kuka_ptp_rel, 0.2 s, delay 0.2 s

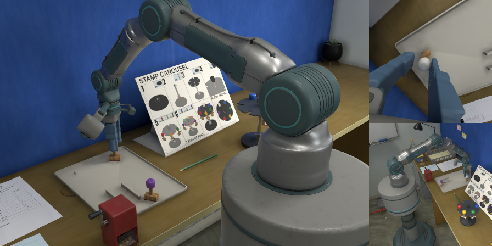R joints -9 69 66 0 46 -41, 713 109 63, 0 0 -100, -77 64 0, 37. Torso joints 260. Base. Camera -465 636 755, 74 -52 -43, -58 -81 -1

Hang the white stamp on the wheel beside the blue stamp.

PTP_REL {A1 0.02, A2 0.00, A3 -0.02, A4 -0.02, A5 0.07, A6 0.01}
GRIP(0.0)
